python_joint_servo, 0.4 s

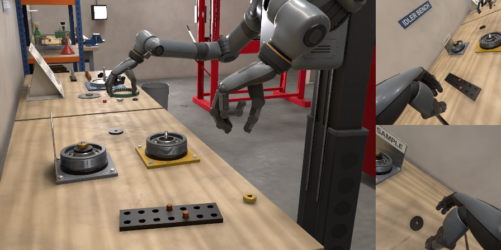R joints 14 52 -18 105 38 -65 28, 602 -341 158, -1 0 -100, 100 3 -1, 70, tips 17 3 124, 27 90 125, 6 90 125, -13 40 67. L joints 43 141 -70 133 145 -24 -43, 365 454 263, 0 -1 -100, -94 35 -1, 22, tips 17 -27 123, 25 -66 125, 6 -66 125, -13 -40 66. Torso joints 785. Camera 574 1158 492, -15 -94 -30, -99 15 0
right.servo_j([0.249, 0.910, -0.318, 1.832, 0.664, -1.137, 0.493])
right.gripper.move(0.070)
right.move_thumb(0.017, 0.003, 0.124)
right.move_index(0.027, 0.090, 0.125)
right.move_middle(0.006, 0.090, 0.125)
right.move_ring(-0.013, 0.040, 0.067)
left.servo_j([0.757, 2.460, -1.229, 2.321, 2.531, -0.411, -0.754])
left.gripper.move(0.022)
left.move_thumb(0.017, -0.027, 0.123)
left.move_index(0.025, -0.066, 0.125)
left.move_middle(0.006, -0.066, 0.125)
left.move_ring(-0.013, -0.040, 0.066)
torso.move(0.785)

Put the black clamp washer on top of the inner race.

right.servo_j([0.324, 0.736, -0.454, 1.571, 0.461, -1.002, 0.585])
left.servo_j([0.760, 2.461, -1.232, 2.321, 2.533, -0.412, -0.757])
left.move_middle(0.006, -0.066, 0.124)
